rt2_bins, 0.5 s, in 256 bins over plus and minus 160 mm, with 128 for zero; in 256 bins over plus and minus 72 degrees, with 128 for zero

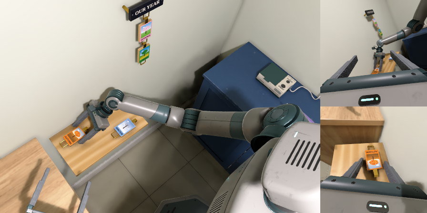R 740 -8 887, 37 61 -70, 86 -51 0, 80. L 553 192 1136, 39 -92 -7, -86 -34 -37, 128. Base. Camera 245 263 2062, 20 -45 -87, -83 -55 9

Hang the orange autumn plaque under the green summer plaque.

0 127 129 131 128 128 128 161 128 128 128 128 128 128 0 128 128 128
